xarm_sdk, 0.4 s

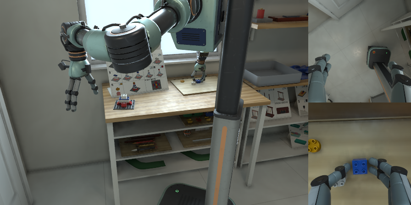R 189 -751 28, 11 -14 -98, -79 -62 0, 41, tips 0 -29 146, 12 28 146, -12 28 147. L 367 395 336, 0 0 -100, 0 -100 0, 126, tips 0 75 145, 12 -74 147, -12 -74 147. Base. Camera -182 1078 717, 34 -84 -43, -93 -37 -1
right.set_servo_cartesian([189.2, -751.3, 27.6, -180.0, -10.0, -51.8])
right.set_gripper_position(273)
right.move_thumb(0.0, -29.2, 145.6)
right.move_index(11.5, 28.4, 146.5)
right.move_middle(-11.5, 28.4, 146.5)
left.set_servo_cartesian([367.2, 394.9, 336.1, -180.0, 0.1, 0.0])
left.set_gripper_position(850)
left.move_thumb(0.0, 75.1, 145.4)
left.move_index(11.5, -74.1, 146.5)
left.move_middle(-11.5, -74.1, 146.5)
base.move(0.0, 0.0, 0.0)

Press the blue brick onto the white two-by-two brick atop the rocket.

right.set_servo_cartesian([189.4, -751.3, 27.5, -180.0, -10.0, -51.8])
right.set_gripper_position(158)
right.move_thumb(0.0, -20.1, 145.6)
right.move_index(11.5, 19.5, 146.5)
right.move_middle(-11.5, 19.5, 146.5)
left.set_servo_cartesian([367.5, 394.9, 336.0, -180.0, 0.1, 0.0])
